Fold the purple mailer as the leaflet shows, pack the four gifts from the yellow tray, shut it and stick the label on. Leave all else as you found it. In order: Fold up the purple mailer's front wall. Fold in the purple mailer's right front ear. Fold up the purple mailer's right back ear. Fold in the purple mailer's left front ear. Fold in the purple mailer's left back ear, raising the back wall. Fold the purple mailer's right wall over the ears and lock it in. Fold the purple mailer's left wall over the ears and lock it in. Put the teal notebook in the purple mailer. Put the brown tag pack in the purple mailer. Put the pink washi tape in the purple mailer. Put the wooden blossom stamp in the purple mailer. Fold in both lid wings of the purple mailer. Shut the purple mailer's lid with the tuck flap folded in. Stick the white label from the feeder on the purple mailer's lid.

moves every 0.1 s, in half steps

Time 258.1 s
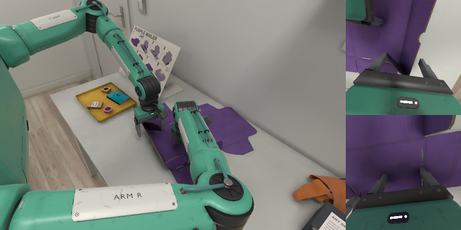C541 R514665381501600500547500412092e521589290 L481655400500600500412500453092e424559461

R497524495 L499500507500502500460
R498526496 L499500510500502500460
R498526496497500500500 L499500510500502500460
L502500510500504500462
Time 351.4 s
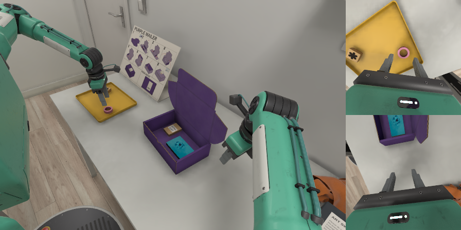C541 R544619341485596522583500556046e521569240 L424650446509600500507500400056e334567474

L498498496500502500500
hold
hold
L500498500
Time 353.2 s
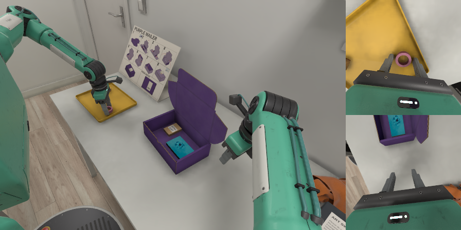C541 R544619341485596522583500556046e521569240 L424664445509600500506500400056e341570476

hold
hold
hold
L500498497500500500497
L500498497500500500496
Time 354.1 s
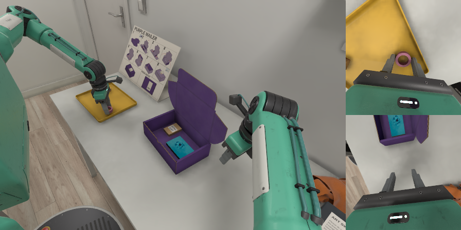C541 R544619341485596522583500556046e521569240 L425664445509600500507500400047e341570476

L498498499500500500497
hold
L498498499501500498497
hold
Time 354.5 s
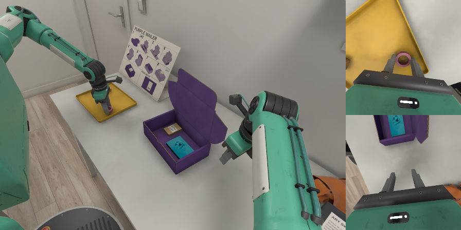C541 R544619341485596522583500556046e521569240 L424664445509600501507500400043e340570476

hold
hold
L501478498
L501456498
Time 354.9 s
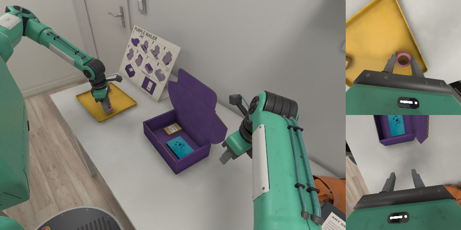C541 R544619341485596522583500556046e521569240 L425661445509600501507500400043e340570476

L498432499
L500416497
L511412496502496501500e499482502
Re503498505 L529418490500490503500e526478509
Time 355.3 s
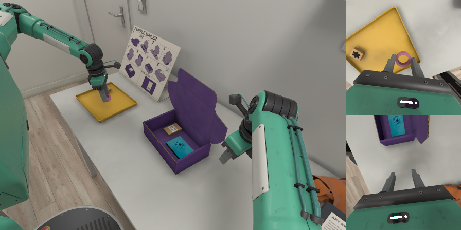C541 R544619340486596522583500556046e521568240 L427643445509600501509500400043e335567474

L560444482499480502500e575478519
L586472476500470500500
L607488470500464500500
L616496462500460500500
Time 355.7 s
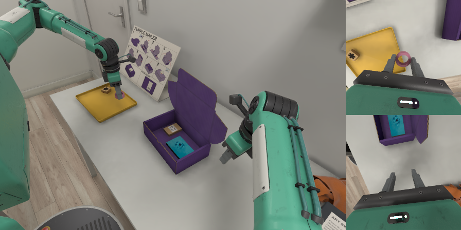C541 R544619341486597522583500556046e521568240 L447637439508600503533500405043e357562479

L617498455500462500500
L612498445500466500500e649490487
L602498432501474498500e643490477
L594498417501482498500e635496467
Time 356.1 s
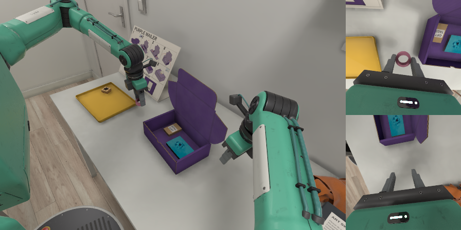C541 R544619341486596522583500556046e521568240 L471637426507600505554500416043e390560477

L581498404e626500460
L571498400e615502453
L560498410e601504452
L546504427e576506459
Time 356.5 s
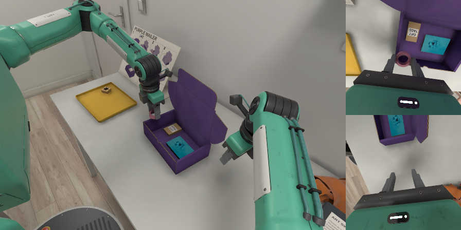C541 R545619340485596522583500556046e521568239 L487637405507600505555501417043e416560467

L527520455
L511532481
L501522496
hold
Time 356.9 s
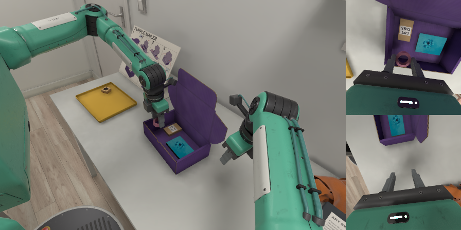C541 R544619340485596522583500556046e521569239 L490642401507600505555500417043e423563462

hold
hold
hold
L497498500500498500500
L495512503
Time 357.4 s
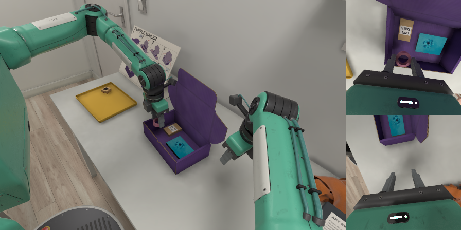C541 R545619340485596522583500556046e521569239 L490642401507600505556500417043e423563463

L491536508
L491556508
L495564503
L497560500e508532494
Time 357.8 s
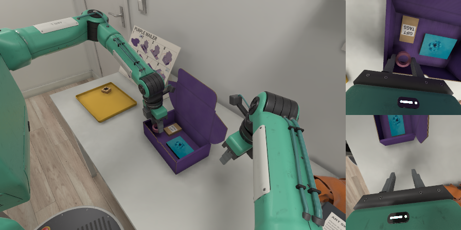C541 R544619340485596522583500556046e521569239 L489653402507600505556500417043e423569463

L497552500e509524492
L497540500
L497532500
L497520500
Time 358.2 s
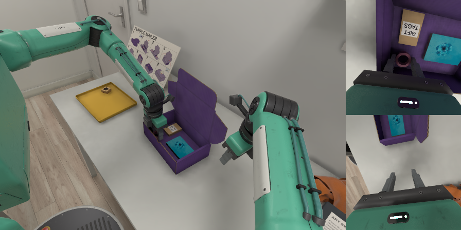C541 R544619340485596522583500556046e521568239 L488663402507600505556500417043e424574461

hold
L498502499
hold
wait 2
L497502500500500500511
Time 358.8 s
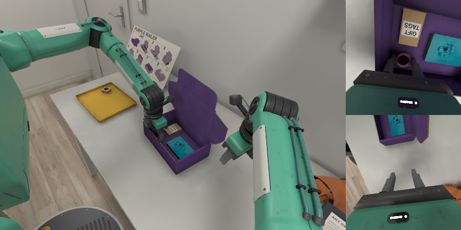C541 R544619340485596522583500556046e521568239 L489664402507600505556500417043e424575461

hold
hold
hold
hold
hold
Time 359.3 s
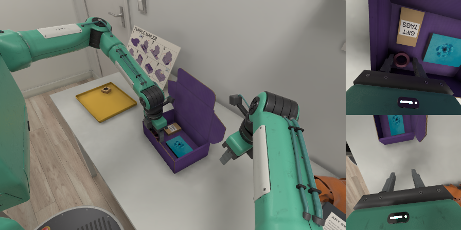C541 R544619340485596522583500556046e521568239 L488664402507600505556500417054e424575461

hold
hold
hold
L497498500
L496498502
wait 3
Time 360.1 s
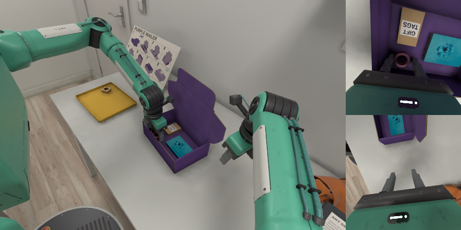C541 R544619340485596522583500556046e521568239 L488664402507600505556500417054e424575461

L498466499
L498434499
Re500502503 L499416502e494454508
Re502500504 L496414502e491452508
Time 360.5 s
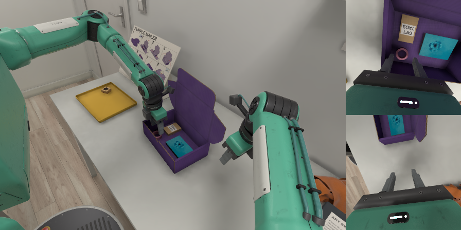C541 R544619340485596522583500556046e521568239 L488650402507600505556500417054e422568463

L492418509e483460511
L483432520e474466515
L467454545e450476528
L449478572e420488542
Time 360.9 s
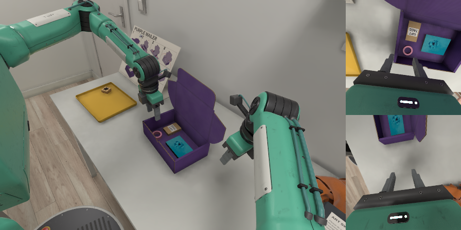C541 R545619340485596522583500556046e521567239 L483638409507600505556500417054e415560467

L435494592e402496545
L428496601500502500500e387500544
L424498603500508500500e380502537
L419500599500514500500e377508527
